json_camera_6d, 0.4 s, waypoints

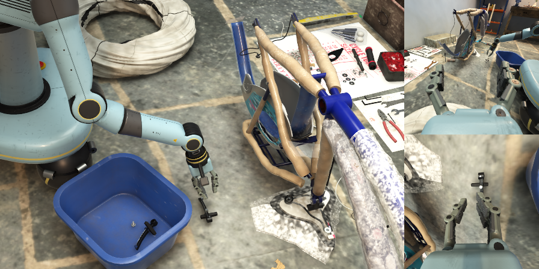R 22 177 1798, 24 74 63, -94 33 -2, 22. L -236 -557 2092, 64 61 -47, -76 38 -53, 104. Camera 1495, 5 -71 -70
{"right": {"position": [0.022, 0.177, 1.798], "rotation": [0.220, 0.587, -0.779, -0.945, 0.327, -0.020], "gripper": 0.022}, "left": {"position": [-0.236, -0.557, 2.092], "rotation": [0.146, -0.695, -0.704, -0.757, 0.380, -0.532], "gripper": 0.104}}

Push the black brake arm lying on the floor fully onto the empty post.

{"right": {"position": [0.004, 0.233, 1.859], "rotation": [0.263, 0.555, -0.789, -0.941, 0.330, -0.082], "gripper": 0.022}, "left": {"position": [-0.236, -0.557, 2.092], "rotation": [0.145, -0.696, -0.703, -0.757, 0.380, -0.532], "gripper": 0.104}}
